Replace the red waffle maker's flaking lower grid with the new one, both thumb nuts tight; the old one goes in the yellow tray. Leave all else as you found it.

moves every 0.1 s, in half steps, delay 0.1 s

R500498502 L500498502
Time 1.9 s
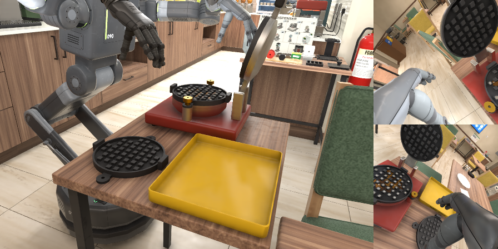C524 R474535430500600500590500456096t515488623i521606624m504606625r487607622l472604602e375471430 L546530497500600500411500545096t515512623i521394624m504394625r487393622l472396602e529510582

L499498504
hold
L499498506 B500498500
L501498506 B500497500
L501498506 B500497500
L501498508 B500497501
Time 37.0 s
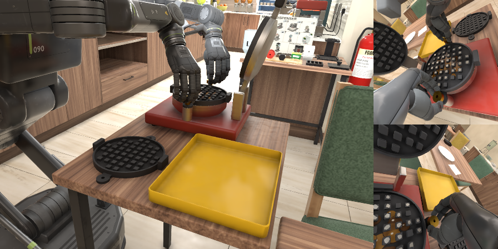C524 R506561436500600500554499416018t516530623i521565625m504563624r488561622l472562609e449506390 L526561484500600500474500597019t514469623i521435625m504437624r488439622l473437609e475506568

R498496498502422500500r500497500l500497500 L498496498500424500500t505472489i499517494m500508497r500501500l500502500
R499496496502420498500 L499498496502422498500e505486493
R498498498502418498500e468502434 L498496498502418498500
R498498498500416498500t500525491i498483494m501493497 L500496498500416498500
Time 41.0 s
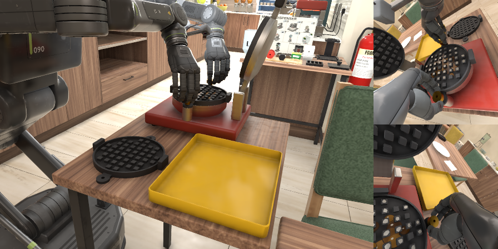C524 R506561435500600500545499411019t516530624i521565626m504563624r488559622l473561609e450506392 L526561484500600500484500599018t515469624i521436625m504437625r488440622l472438609e476505567

R498496498502426500500t501523491i500483494m500496498 L498496498500424500500t503474489i499516494
R498496498502426498500t501527489i500481493m500495498 L498496498500426498500t503476491i499515495m501506498e494480499
R498496498502424498500 L498496498500424498500t503477491i499514495
R498496498500422500500t502528489i498479493m501493498r500498500l500498500 L498496498500422500500t503476491e514480478
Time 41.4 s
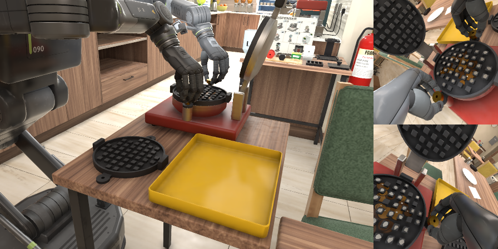C524 R506561435500600500586500449018t516531624i522564626m504563624r488559622l473561609e445505379 L526561483500600500434500575018t514469624i521436625m504437625r488440622l472438609e473501570

R498496498500420500500e469504442 L500496498500418500500t503477491m500506497
R500496498502412500500 L500496498500412500500
R498496498502404500500t502524491i499481493 L500496498502404498500
R498496498502406498500t502522493i499483495m500494498 L500496500502404498500t504473490i500515495e545476424
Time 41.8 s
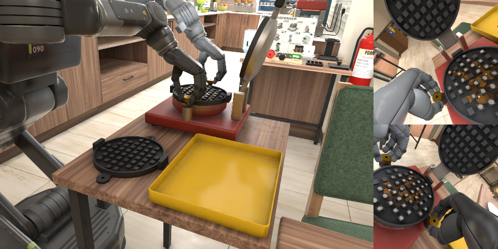C524 R506561435500600500600500505018t515531624i521564626m504563625r488557622l473559609e438506367 L526561483499600500403500526018t514470624i521436625m504437625r488440622l472438609e477497564

R498498498502412498500t502519494i499485495 L500494500502412500500t504473489m500507497
R498496500502418500500t502518494m500495498 L498494500502416500500t504472489i499516495e535480423
R500498500502418500500t501515495i498486496 L500496500502416500500
R500496500502418500500t501514496i498487496m500496498 L500494500502416500500
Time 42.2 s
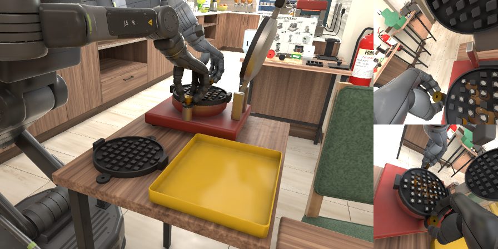C524 R506561435500600500576500565018t515530624i522564626m504563625r488557622l473559609e435511361 L526561483500600500408500462018t514469624i522436625m503437624r488440622l472438609e486492548

R498496500502422500500t501509497i499491497m500497499e521550532 L498494502502422500500t503482494i499510497m501504499e523496433
R498496500502434500500t500503499i501498499m500499500 L498496502502434500500t501496499i500502499m500501500
R498496500500450498500t499500500i501501500m500501500r500501500l500501500 L498496502502450500500t500501500i501499500m500499500r500499500l500499500
R496496499500474498500t500499500i500501500m500502500r500502500l500502500 L496496501500474502500i501498500m500499500r500498500l500498500
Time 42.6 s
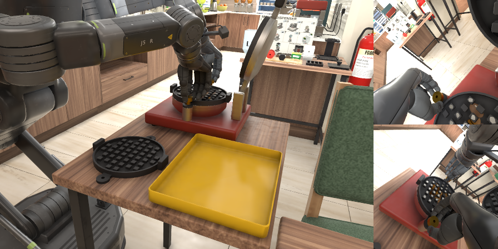C524 R506561435499600501531500595020t515529624i522565626m504563625r488557622l473559609e439520367 L526561483500600500441500419020t513470624i521435625m504436625r488440622l472438609e490492535

R496498499500492500500t499499500i500502500m500503500r500503500l500503500 L496496499500492502500t501501500i500498500m500498500r500497500l500497500
Rt500499500i500502500m500503500r500503500l500503500 L496496499t501501500i500497500m500497500r500497500l500497500
Rt500496500i500506500m500506500r500508500l500508500 Lt501504500i500496500m500496500r500493500l500493500
R498498500i499504499m500504500r500510500l500509500 Lt501504500i499497500r500492500l500492500
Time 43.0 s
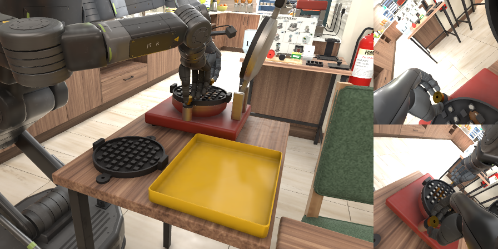C524 R506560435499600501520499598024t515527624i522567626m504566625r488560622l473562609e440521369 L526560483500600500451500413024t514473624i522433625m503434625r488437622l472435609e491492533

Ri499502499l500508500 Li499499500
Lt501501500m500499500r500498500l500498500
R498498500500514500500i500499500 L496498499500514500500
R498498500500534500500 L498498500500534500500
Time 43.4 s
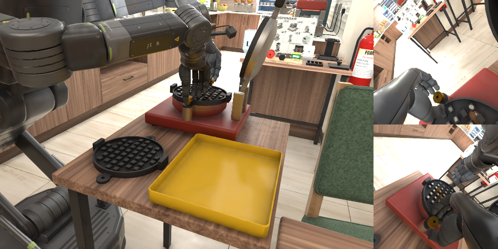C524 R506561435499600501520500598031t515524624i521571625m504570625r488570622l473572609e440521369 L526560483500600500451500413031t514476624i521430625m503431625r488430622l472428609e491492533

R496496497500556500500 L498496500500554500500e488492539
R496496497498572500500 L496496499500572500500
R496496499498582498500 L496496499500582498500
R498500500500584498500e490478484 L498500502500584500500e472508572
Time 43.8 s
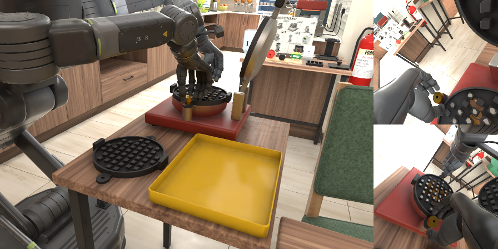C524 R506560435499600500554500584031t515524624i521570625m504570625r488570622l473572609e436517363 L526560483499600500423500437031t515476624i521430625m503431625r488430622l472428609e488491541

R500498500502586500500 L500498500500584500500
R498498500502586500500 L498496500498586500500
R498496500500594500500 L496498499498592500500e457524576
R498498502500596500500 L498496502498594500500
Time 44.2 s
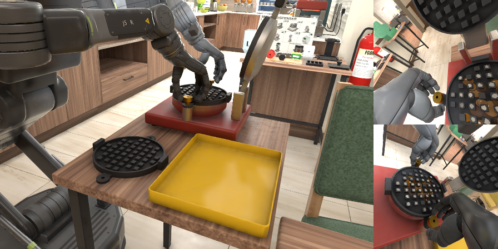C524 R506560435500600501593500537031t515524624i521570625m504570625r488570622l473572609e435513362 L526560483499600501400500494031t515476624i521430625m503431625r488430622l472428609e482494557

R498496500500592500500 L498496500498590500500
R498498498498584500500 L498498500498582500500
R498498498498580500500e534492564 L498498498500578500500e482510521
R496500499500578502500 L498496500500576500500
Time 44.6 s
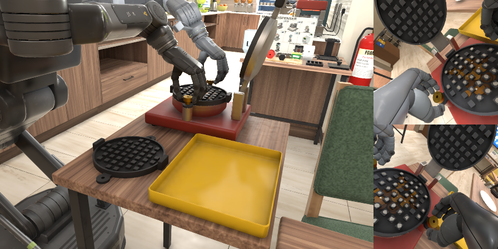C524 R506560435501600501596499472031t515524624i521570625m504570625r488570622l473572609e442511372 L526561483500600501417500556031t515476624i521430625m503431625r488430622l472428609e474499568

R496498499500576502500 L500494500498574500500
R496500499500574502500t500502500i500498500m500498500r500497500l500498500 L500498500498574500500t500498500i500503500m501502500r500503500l500503500e509534495
R496500499500578502500t500505500i500495500m500496500r500495500l500495500e525490573 L500498498498578500500t500496500i500505500m501505500r500505500l500505500e520548487
R498500500500582502500m500496500r500495500e522484578 L498498500500582500500t500496500i500505500r500505500l500505500
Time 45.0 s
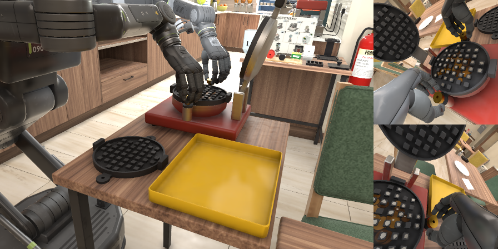C524 R506560435501600501567500425031t515524624i521569625m504570625r488569622l473572609e448511385 L526560483500600500459500591030t515476624i521431625m504431625r488431622l472428610e474502569

R498496500498578502500t500504500i500495500m500496500r500494500l500495500e516490576 L496496497500580500500t500496500i500505500m500505500r500505500l500505500
R496496499498564500500t500499500i500496500m500496500r500496500l500496500e510492560 L496496497500564500500t500497500i500501500m500504500r500504500l500504500
R496498499500538500500t500502499i500499499m501500500r500497500l500496500 L496498499500538500500t500498500i500503499m499500500r500504500l500504500
R496498499500498500500t501514496i499493498m500498499r500498500l500497500 L496498499500498500500t501486496i500508497m500502499r500504500l500504500
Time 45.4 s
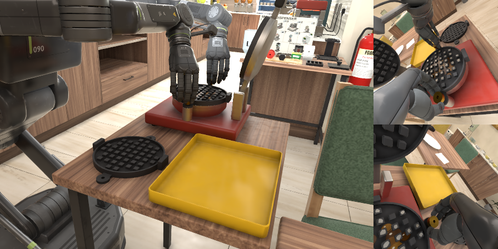C524 R506561435501600500518499402023t515527624i521565626m504564625r488562622l473565609e451508399 L526560483500600500512500599022t515473624i521435626m504437625r488437622l472435610e480507563

R496496499500462500500t503525492i499488496m500496498e494486473 L496498499500464500500t502475491i499514495m500505497
R496496497500434500500t503529489i499483494m500493497 L496496499500436498500t503471488i499516494m501506497
R497496495500420500500t502527490 L498496498500422498500t503473489m500506497
R497496495500418500500t502527490i499481494m501493498r500499500l500499500 L498496498500420500500t503473489i499518494m500508497r500501500l500501500
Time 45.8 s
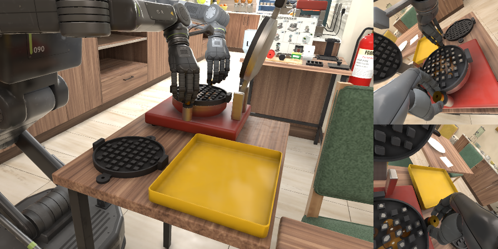C524 R506561436500600500537500407018t516531623i521565625m504564624r488560622l472562609e450506395 L526561484500600500492500600018t515469623i521435625m504437624r488441622l472439610e477507566

R499496496500418500500 L498496498500420500500t503474490e483484518
R499496496502422500500r500499500l500499500 L498496498500422500500
R499496496502422498500m500493497 L498496498500422500500
R499496496500420498500t501524491i498483494 L498496498500420500500e511480484
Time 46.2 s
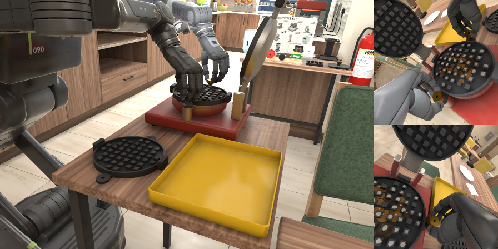C524 R506561436500600500582500443018t516531624i522564626m504563625r488560622l472562609e446505380 L526561483500600500439500579018t514469623i521436625m503437624r488442622l472440610e473504570

R499496496500418498500t501522492i498485495m500494498 L498496498500418498500
R499496496500410500500t500521493m501495498 L500496498500412498500
R498498498502404500500t500520493i499485495e466514446 L500496498502404500500e542478440
R498496498502404498500 L500496498502404500500
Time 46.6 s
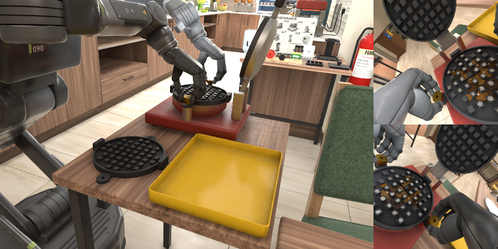C524 R506561435500600500600500500018t516531624i521565626m504563625r488559622l472561609e439506367 L526561483500600500405500531018t514469623i521436625m503437625r488442622l472440609e477501565

R498496498502410498500i499486495 L500496500502410500500
R498496498502414498500 L500496500502416500500t505475491i499516495e539484423
R500496498502416498500t501522492i499484494 L500496500502416500500
R500496498502418498500t501523491i499483494m500493497 L498496500502416500500t505476491m501507498
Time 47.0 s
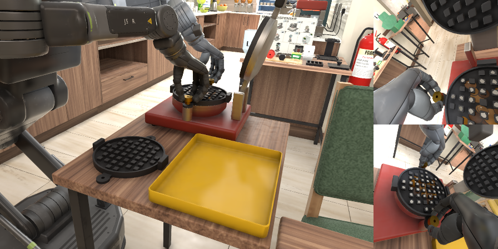C524 R506561435499600500579501561018t515531624i521565626m504564625r488559622l472561609e435511361 L526561483500600500406500466018t514470624i521436625m503437624r488442622l472440609e486497551

R500496500500418498500t501519494i500486496m500494498e519548531 L498496500500418500500t503480493i499512496m501505498e523496431
R500496500500430498500t500508498i500495499m500498499 L498496500502430502500t501492498i500505499m500502499
R498496500502446498500t500499500i500501500m500501500 L498496500502446502500t500501500i500499500m500500499e510482449
R498496500502484500500i499502500m500502500r500502500l500502500 L496496499502484502500t500501500m500499500r500498500l500498500
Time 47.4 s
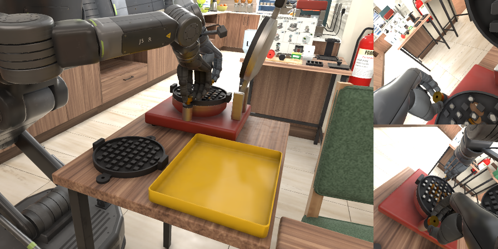C524 R506560435499600500534500594019t516530624i522565626m504563625r488559622l472561609e438519366 L526560483500600500439500421019t514470624i521436626m504437625r488442622l472440609e491496537

R498496500500524500500t499499500i499502500m500502500r500503500l500503500 L496496499500524500500t501501500i500498500m500498500r500497500l500497500
R498498500498558500500t499499500i500502500m500503500r500503500l500503500 L496498501500556500500t501502500i500498500m500498500r500497500l500497500e487496541
R498498500498576500500t499496499i500504499m500504500r500506500l500506500 L496498501500576500500t500505500i500496500m500495500r500494500l500494500
R496498499500582500500t500495500i500503500r500509500l500509500 L496498499500584500500t500505500m500496500r500490500l500491500
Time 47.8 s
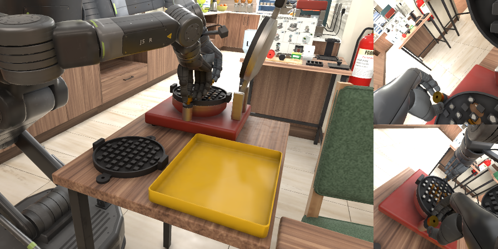C524 R506560435499600500544500590024t515528624i521568626m504566625r488562622l472564609e437518365 L526560483500600500431500428024t515473624i521433626m503435625r488439622l472437610e490493539

R496498499500584500500t500497500i500502500r500507500l500507500e490480486 L498498500500584500500t500503500r500492500l500492500
R498498502500586498500 L498498500500584500500t501500500
R500496500500590498500i500499500m500501501 L498498500500588500500m501499500
R498496500500594500500 L498498500500594500500
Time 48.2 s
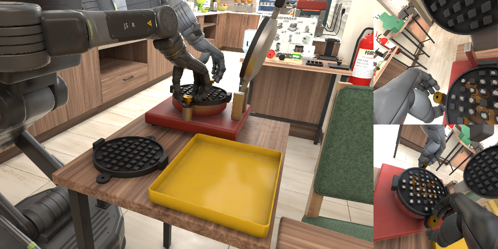C524 R506561435500600500587500549031t515524624i521570626m504569625r488570622l472572609e435513361 L526560483500600500402500481032t514477624i521430626m503431625r488430622l472428610e484495554

R498498500500596500500 L498498502500594500500
R498498500500592500500 L498498502500588500500l501500500e465518551
R498498500500586500500 L498498500498584502500
R498498498500582500500e534492566 L498496498498580502500
